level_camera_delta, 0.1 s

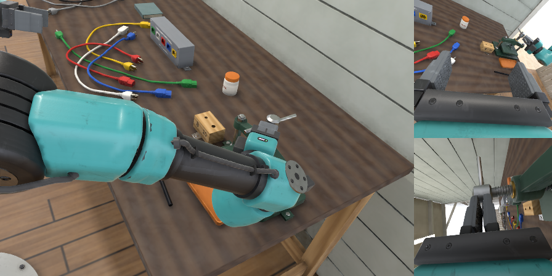R 176 433 510, 35 0 94, 1 100 -1, 7. L -341 349 725, 96 18 21, 26 -31 -91, 94. Camera 614, 8 67 73, 99 -11 0

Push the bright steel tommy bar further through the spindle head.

R500500499500501500517
